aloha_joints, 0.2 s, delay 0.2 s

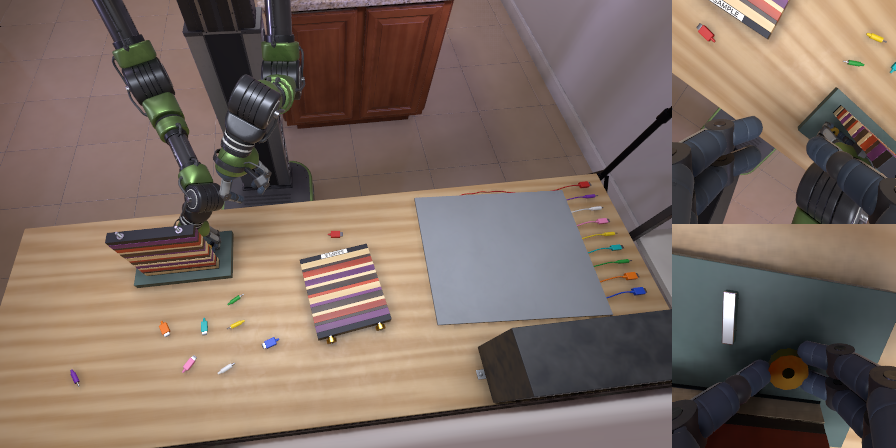R joints -25 25 52 -40 -82 -73, 584 -66 901, 6 2 -100, -30 95 1, 18, tips 0 -17 144, 12 18 146, -12 18 147. L joints -5 24 107 29 -100 145, 595 126 1208, 0 0 -100, 61 -79 0, 31, tips 0 25 145, 12 -24 147, -12 -23 146. Torso joints 824. Base. Camera 1074 296 1923, -47 3 -88, 7 100 0
[-0.084, 0.414, 1.868, 0.502, -1.740, 2.536, 0.25, 0.000, 0.025, 0.145, 0.012, -0.024, 0.147, -0.012, -0.023, 0.146, -0.434, 0.428, 0.914, -0.702, -1.430, -1.280, 0.14, 0.000, -0.017, 0.144, 0.012, 0.018, 0.146, -0.012, 0.018, 0.147, 0.824, 0.000, 0.000, 0.000]

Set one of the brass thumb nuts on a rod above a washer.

[-0.084, 0.413, 1.871, 0.502, -1.741, 2.537, 0.25, 0.000, 0.025, 0.146, 0.012, -0.024, 0.147, -0.012, -0.024, 0.147, -0.443, 0.353, 1.176, -0.695, -1.575, -1.401, 0.02, 0.000, -0.006, 0.141, 0.012, 0.008, 0.143, -0.012, 0.006, 0.143, 0.824, 0.000, 0.000, 0.000]
